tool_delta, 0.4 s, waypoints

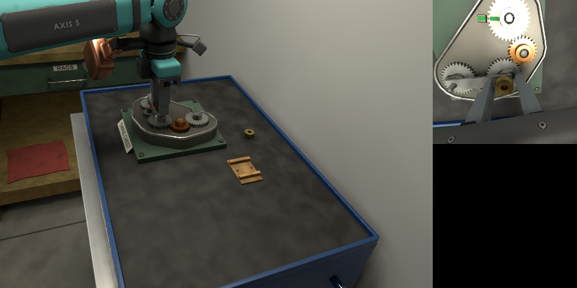R -91 412 684, 0 100 0, 49 0 -87, 33. Camera 1467, 5 60 80, 100 -8 0

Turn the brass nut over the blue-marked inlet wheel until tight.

R501500500501500603467
